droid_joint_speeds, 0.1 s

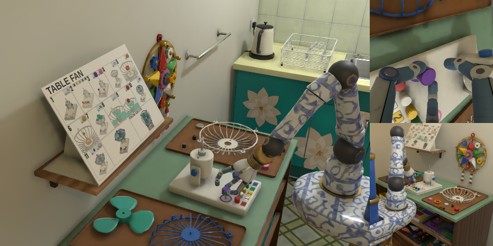R joints -52 14 -9 130 -78 15 162, 449 271 85, 58 15 -80, 61 -74 30, 37, tips 0 -19 146, 27 16 147, -24 17 149. Torso joints 446. Base. Camera 114 1444 1007, 35 -81 -47, -91 -41 2

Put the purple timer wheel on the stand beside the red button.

[-0.06, 0.07, 0.05, -0.05, 0.10, 0.20, -0.11, 0.84, 0.000, 0.000, 0.000, 0.000, 0.000, 0.000, 0.000, 0.000, 0.000, 0.000, 0.000, 0.000, 0.00]
